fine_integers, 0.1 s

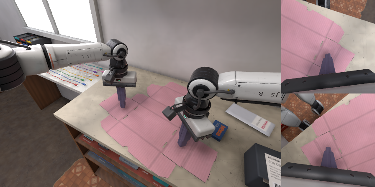R 433 -65 27, 0 -1 -100, 87 49 0, 0. L 567 203 27, -1 0 -100, -15 99 0, 0. Base. Camera 153 20 469, 74 18 -65, 23 -97 0
43319,-6458,2681,15849,27044,-118,0,56662,20324,2651,2413,-31254,13,0,0,0,0

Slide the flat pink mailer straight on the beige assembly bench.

43342,-6444,1168,15837,27025,-57,48,56648,20356,1158,2421,-31291,31,35,-8,-1,0
